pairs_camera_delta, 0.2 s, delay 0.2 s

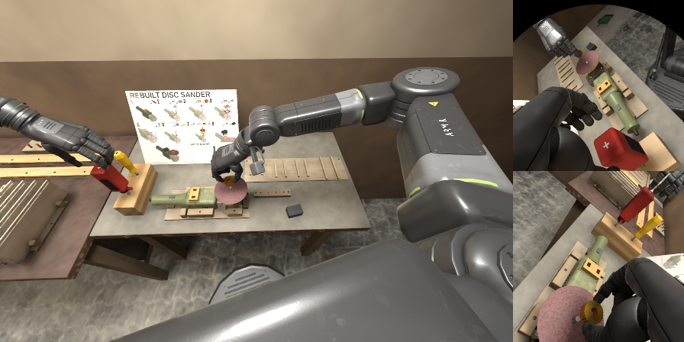R -88 26 563, -1 59 81, -100 2 -3, 14, tips 15 26 124, 15 67 125, 6 45 64, -10 42 57, -22 42 52. L -453 -20 493, 0 59 81, -100 -4 3, 62, tips 15 -8 124, 21 -85 125, 4 -86 125, -12 -86 122, -28 -88 109. Base. Head -17 53. Camera 640, 0 -59 -81

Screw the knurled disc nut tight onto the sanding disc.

R: position x=+1 y=+18 z=+25 grip=-14 thumb thumb_x=+0 thumb_y=+6 thumb_z=-2 index index_x=+1 index_y=-6 index_z=-1 middle middle_x=+0 middle_y=+0 middle_z=+0 ring ring_x=+0 ring_y=-1 ring_z=+0 little little_x=+0 little_y=+0 little_z=+0 | L: position x=+0 y=+0 z=+0 grip=-1 thumb thumb_x=+0 thumb_y=+0 thumb_z=+0 index index_x=+0 index_y=-1 index_z=+0 middle middle_x=+0 middle_y=+0 middle_z=+0 ring ring_x=+0 ring_y=+0 ring_z=+0 little little_x=+0 little_y=+1 little_z=+0 | base forward=+0 left=+0 turn_left=+0.0
